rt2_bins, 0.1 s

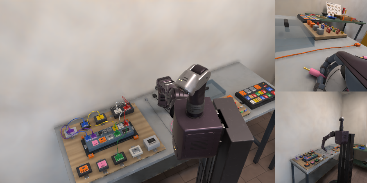R -42 -600 -3, -22 -46 -86, -90 43 0, 0, tips 15 31 89, 17 45 90, 5 36 56, -8 34 51, -18 33 46. Base. Camera 279 673 1311, -2 -76 -65, -100 7 -6

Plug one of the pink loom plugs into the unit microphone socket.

0 128 128 128 128 128 128 255 128 128 128 128 128 128 128 128 128 128 128 128 128 128 128 128 128 128
